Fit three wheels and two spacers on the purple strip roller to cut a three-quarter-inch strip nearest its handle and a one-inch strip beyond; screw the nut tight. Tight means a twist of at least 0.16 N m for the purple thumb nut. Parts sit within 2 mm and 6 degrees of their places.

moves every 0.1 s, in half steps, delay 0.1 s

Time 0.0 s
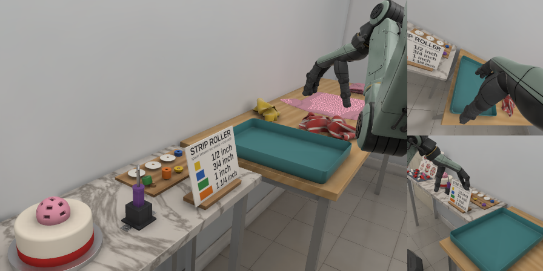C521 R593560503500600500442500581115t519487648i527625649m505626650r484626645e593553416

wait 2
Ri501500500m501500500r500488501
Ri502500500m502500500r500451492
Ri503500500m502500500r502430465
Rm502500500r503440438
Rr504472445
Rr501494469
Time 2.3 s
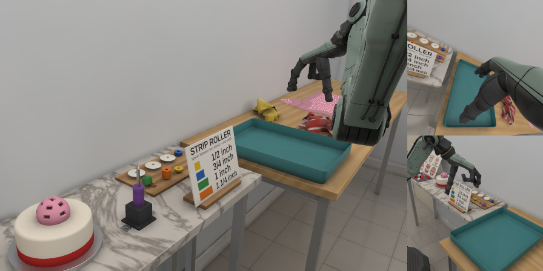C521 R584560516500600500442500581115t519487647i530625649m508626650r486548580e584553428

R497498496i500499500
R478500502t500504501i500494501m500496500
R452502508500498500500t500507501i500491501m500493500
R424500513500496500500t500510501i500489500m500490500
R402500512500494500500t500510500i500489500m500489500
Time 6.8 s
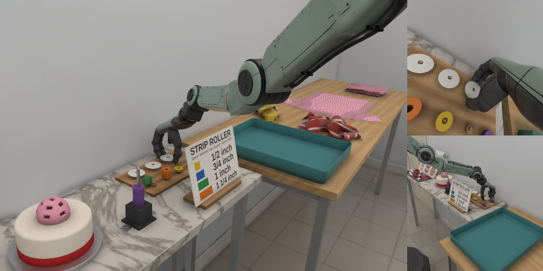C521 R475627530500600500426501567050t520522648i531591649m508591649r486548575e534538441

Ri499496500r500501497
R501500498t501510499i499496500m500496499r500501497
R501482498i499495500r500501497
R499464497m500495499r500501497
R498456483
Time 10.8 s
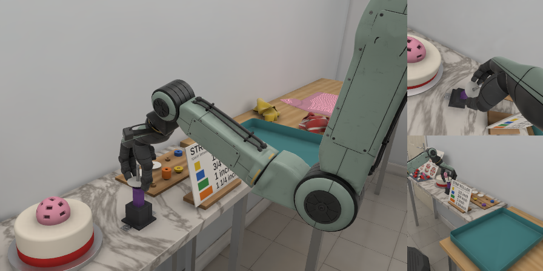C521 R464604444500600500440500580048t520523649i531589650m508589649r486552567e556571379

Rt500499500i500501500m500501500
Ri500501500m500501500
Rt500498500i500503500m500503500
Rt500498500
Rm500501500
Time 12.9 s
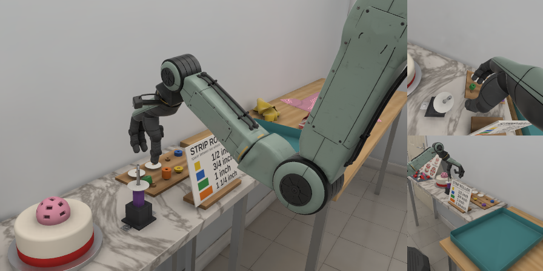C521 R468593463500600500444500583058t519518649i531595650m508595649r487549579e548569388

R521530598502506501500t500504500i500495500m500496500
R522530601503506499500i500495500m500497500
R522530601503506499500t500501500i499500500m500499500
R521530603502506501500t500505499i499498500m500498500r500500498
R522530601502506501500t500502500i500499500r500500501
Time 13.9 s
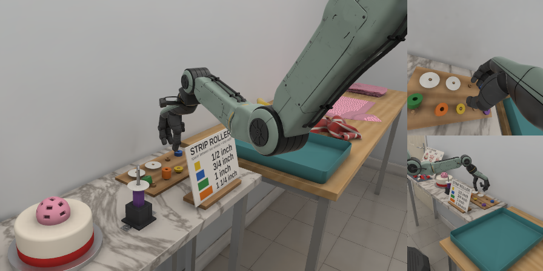C521 R479609519500600499453501588042t519526648i531587650m508587649r487548580e539556420

R515522572503504502500
R513518567504504500500
R510516556
R507514545502502501500
R504508525
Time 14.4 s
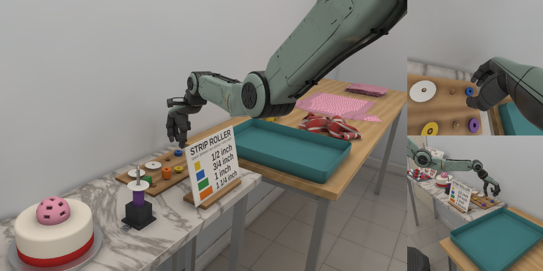C521 R483615539500600500456500590042t519526648i531587650m508587649r487548580e536542437

hold
hold
R499500497
hold
hold
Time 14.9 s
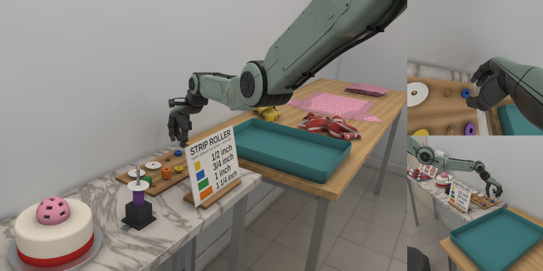C521 R484616542500600500457500590042t519526648i531587650m508587649r487548580e536539441

hold
R500500500
R500502500
R498512499
R497526501
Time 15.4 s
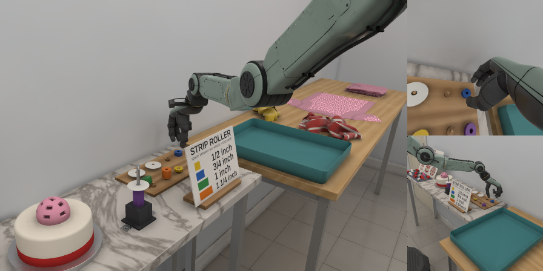C521 R484617542500600500457500590042t519526648i531587650m508587649r487548580e535539441

R497534501
R497534501t500501500i500499500m500499500
R498532499t500504500i500495500m500496500
R500524500t500508500i500492500m500492500
R500514500t500510500i500490500m500490500
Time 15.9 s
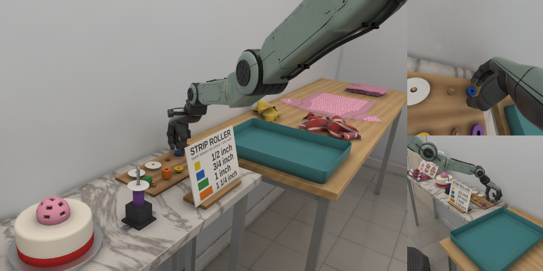C521 R483625542500600500457500590040t520527648i531585650m508585649r487548580e533533446

Rt500510500i500489500m500489500
Rt500501500i500499500m501500500
Rt500504498i499500499m500500499r500500498
Rt501508497i499499498m500498498r500500496
R500502500i499497499
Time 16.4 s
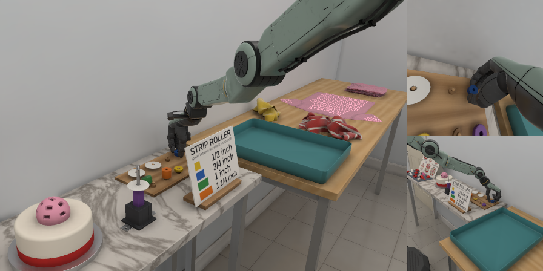C521 R483627542500600500457500590025t520534648i531577650m509578650r487548579e532530448

Ri500496500m500496499r500500496
Rr500500497
R500498500t500507499i500496499r500500497
R500488500i499496499m500496499r500501497
R500474500t500508499r500501497
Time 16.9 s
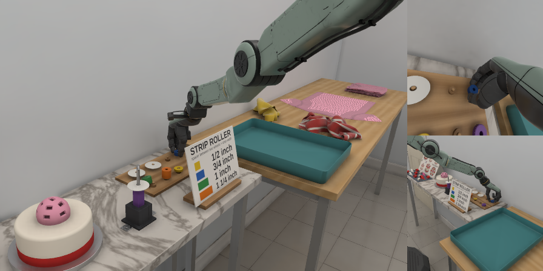C521 R483627542500600500457500590022t520536648i531577650m508577649r487549573e532530448

R498466495500498500500
R496466482500496500500i500495499m499495499r500501497
R495470472500496500500
R493472467500496500500
R492472466500494500500t500509498i499496499r500502498
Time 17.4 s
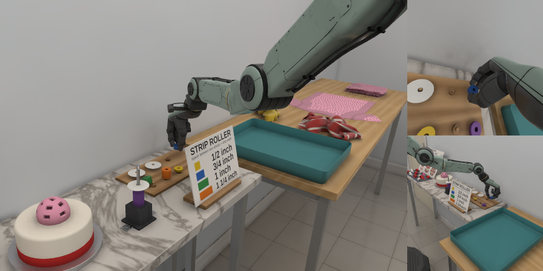C521 R483619539500600500455500589022t520535648i531576650m508576650r486550569e536542438

R490470456498492499500
R488468439498492499500
R485468428500492500500
R482464417500490500500
R480460409498490499500
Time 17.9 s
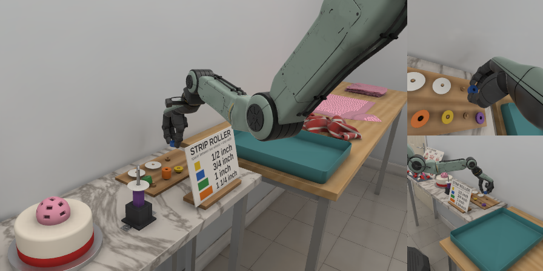C521 R480610525500600501449499586021t520536648i531576650m507576650r486552567e539554424

R479460406498488499500
R481460407497488501500
R480458404496488500500
R480458404497488498500
R479460406498488499500
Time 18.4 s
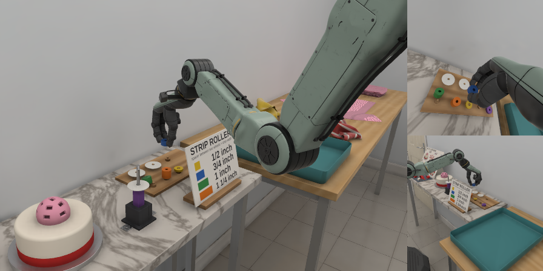C521 R475598499499600501440499580021t520536648i531576650m507576650r486552567e543563407

R479464406498488499500
R478468403497488498500
R479474402496488500500
R478482399497488501500
R478488399498488499500
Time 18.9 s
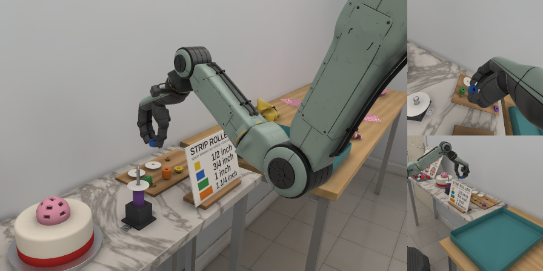C521 R470588472500600501432499573021t520536648i531576650m507576650r486552567e546567395

R478494399498488499500
R479500406498490499500
R482502426497492501500
R488500452
R495500477
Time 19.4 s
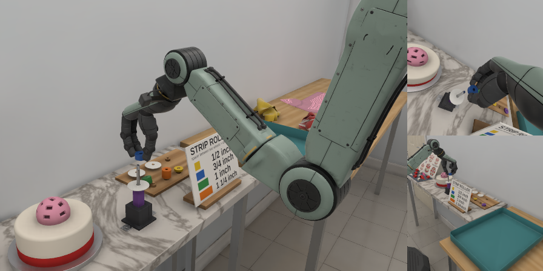C521 R465587447500600501425499567021t520536648i531576650m507576650r486552567e551570384

hold
hold
hold
hold
R500510500
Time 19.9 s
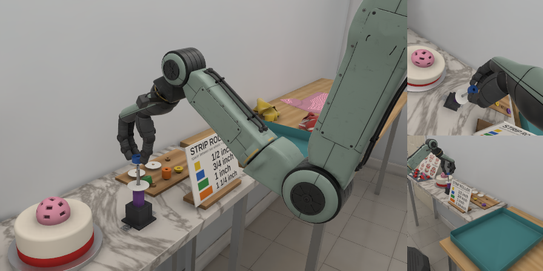C521 R464587444500600500425500566021t520536648i531576650m507576650r486552567e551570383

R500522500
R500528500
R498532499
R501542498
R501550498t499506498i499497499m500496498
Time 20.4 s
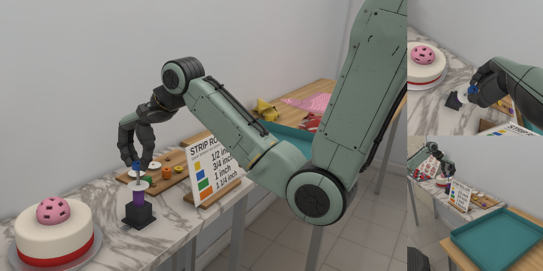C521 R464593444500600500425500566021t520536648i531576650m507576650r486552567e553571381

R500544500t500502500i500499500m500499500
R500532500t500499500i500501500m500501500
R500518500
Ri500501500m500501500
Rt500499500i500501500m500501500
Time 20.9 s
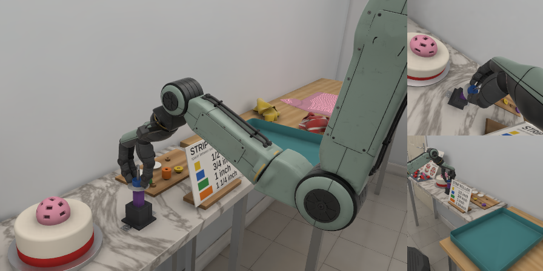C521 R464603444500600500425500566024t519534649i531577650m507577650r486552567e556571379

Rt500497500i500504500m500504500
Rt500496500m500504500
hold
Rt500499500r500498505
Rr500496508
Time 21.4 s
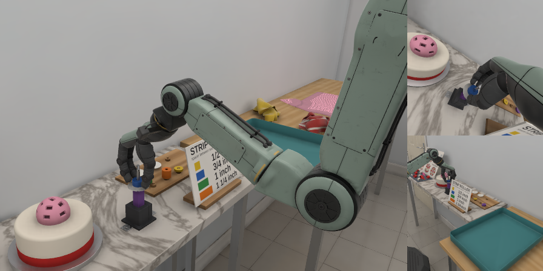C521 R464603444500600500425500566032t519530649i531581650m507582650r486552567e557571379

Rr500497509
Rm501500500r500499507
Rr500500505
hold
R500496500t500499500i500502500m500501500
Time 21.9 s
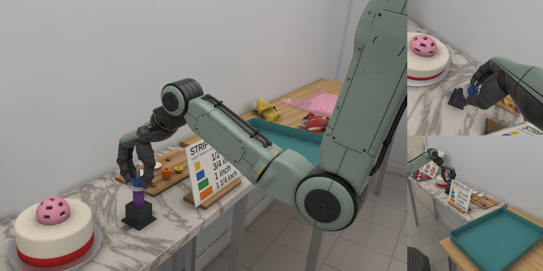C521 R464603444500600500425500566032t519530649i531581650m508582650r487549579e557571379

R500480500t500495500i500505500m500505500
R500460504500498500500t500492500i500508500m500508500
R497446521500494500500t500490500i500510500m500510500
R493448542500488500500t500489500i500511500m500511500
R487482564500484500500t500490500i500510500m500509500
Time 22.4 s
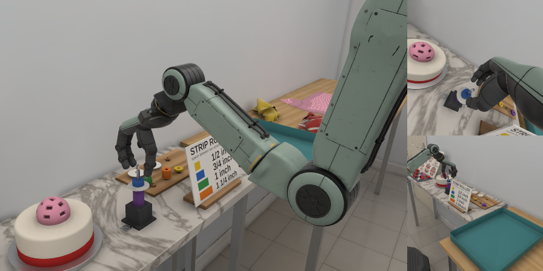C521 R463593447499600500423499564050t519522649i531591650m508591650r487549579e554571382

R485524581498484499500i500506500
R484542587500484500500
R484546587502482501500
R485546585502482501500
R485546585502484501500
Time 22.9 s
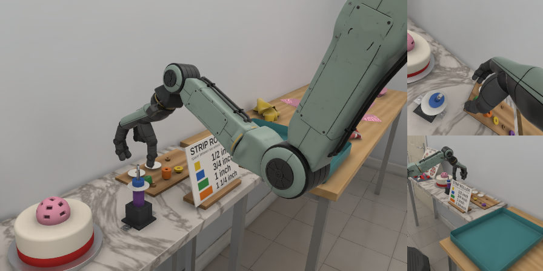C521 R459601469500600500413500550066t519513649i531598650m508598650r487549579e544567395

R486546584502484501500
R485544581502484501500
R486540575502484501500
R487536568502486501500
R490532559502490501500
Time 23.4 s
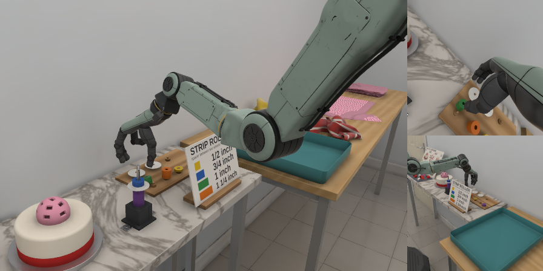C521 R455612491500600499406501535066t519513649i531598650m508598650r487549579e536558414

R491524545502494501500
R495516529
R497508514
hold
hold
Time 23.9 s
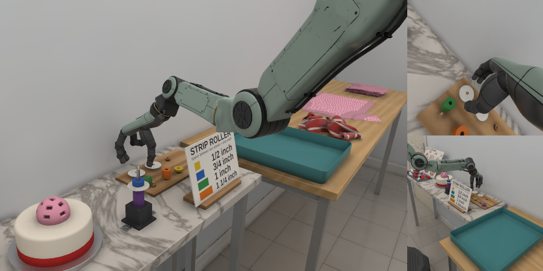C521 R453617500500600500405500532066t519513649i531598650m508598650r487549579e531550424

hold
hold
R501514498
R499526497
R499534497
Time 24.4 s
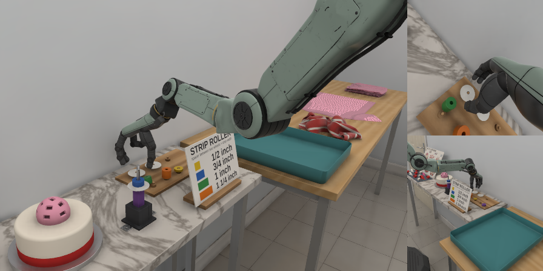C521 R453619500500600500405500532066t519513649i531598650m508598650r487549579e531551424

R500534500t500504500i500498500m500498500
R500530500t501503500i500499500m500499500
R500524500t501507500i500498500m500497499r500500499
Rt500501500r500500501
R501504498t500501500
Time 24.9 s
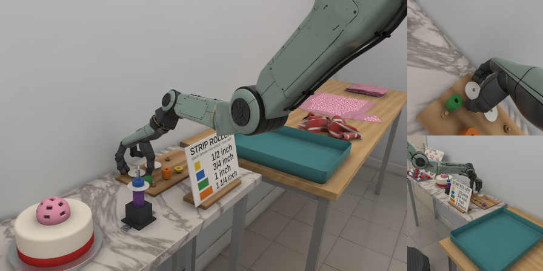C521 R453627500500600500405500532060t520517649i531597650m508596650r487549579e530549425

Rt500505500i500497500m500498500r500500499
Rt500509499i499495500m500496500r500500496
Rt501510499i499494500m500495500
Rt501510499i499494500m500495500r500500496
Rt500508499i500493499m500495499r500500497
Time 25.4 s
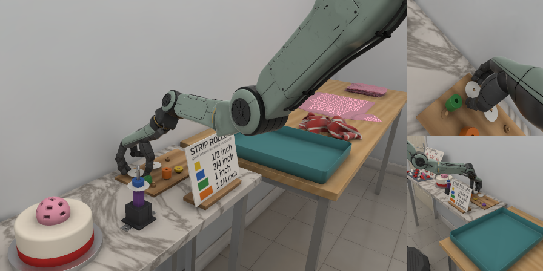C521 R453627499500600500405500532051t520523648i530595650m508592649r487549576e530549425

Ri500493499r500500497
Rt500509499m500495499r500501497
R500500500m500494499r500501497
R500484500r500501497
R501466498t500509499r500501497
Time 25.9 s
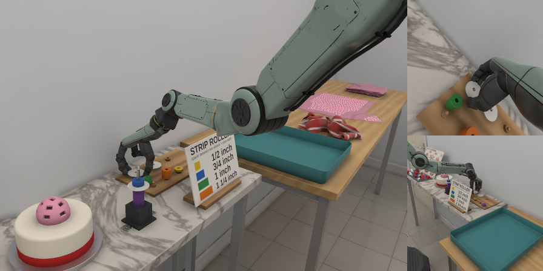C521 R453626499500600500405500532048t520524648i531590650m508591649r487550571e530549425

R503452486500506500500r500501497
R506448469500510500500
R508448461500510500500r500501498
R509448450500512500500
R510450441500514500500
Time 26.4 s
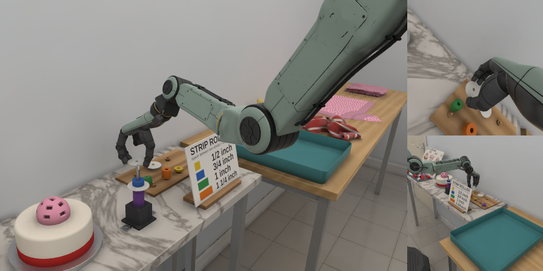C521 R455613493500600501408499538047t520524649i531590650m508591650r486551567e534556417

R512448433498516499500
R514442425498516499500
R514440421498516499500
R514442421498516499500
R513448418498516499500
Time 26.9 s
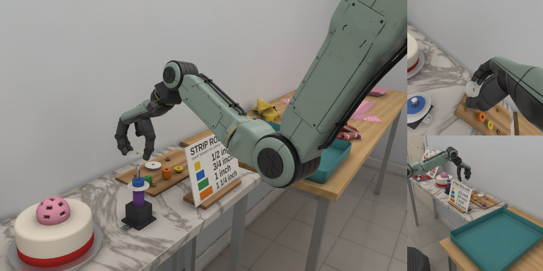C521 R458597473499600501415499552047t520524649i531590650m509591650r486551567e541565401

R516456413498518499500
R515468410498518499500
R515476410497516498500
R514486425497512498500
R509494446498508499500
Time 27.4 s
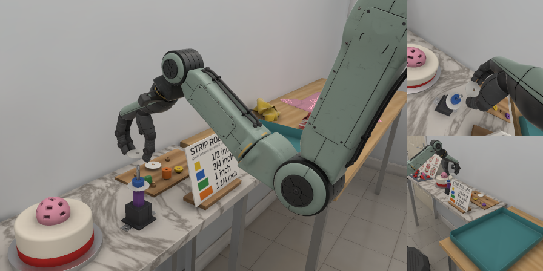C521 R463587449499600501424499565047t520524649i531590650m509591650r486551567e549569387

R505500471
R501502489
hold
hold
hold
